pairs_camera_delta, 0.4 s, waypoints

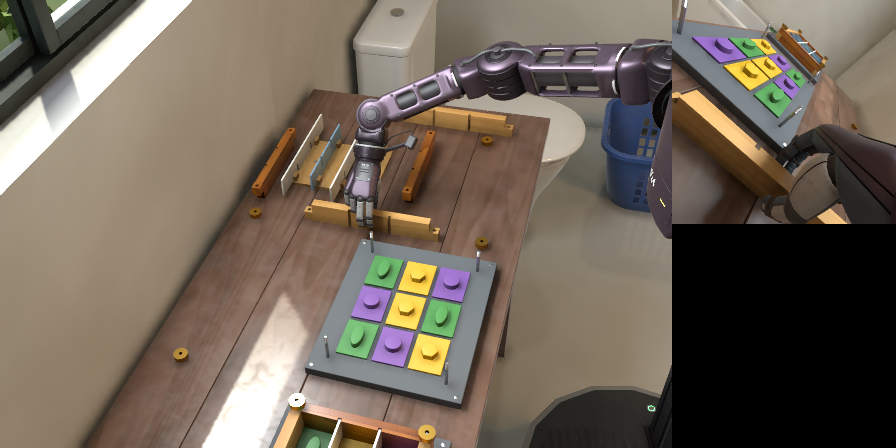R 69 -17 1567, 7 74 66, -32 65 -69, 31, tips 13 18 105, 20 61 105, 5 61 106, -8 34 55, -18 32 50. Base. Camera 1076, -7 -74 -67

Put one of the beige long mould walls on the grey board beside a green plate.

position x=+0 y=+1 z=+1 rotation rx=+0.1 ry=+0.0 rz=+0.1 grip=-18 thumb thumb_x=+0 thumb_y=+8 thumb_z=+0 index index_x=+0 index_y=-7 index_z=+0 middle middle_x=+0 middle_y=-7 middle_z=-1 ring ring_x=+0 ring_y=+0 ring_z=-1 little little_x=+0 little_y=+0 little_z=+0 | base forward=+0 left=+0 turn_left=+0.0
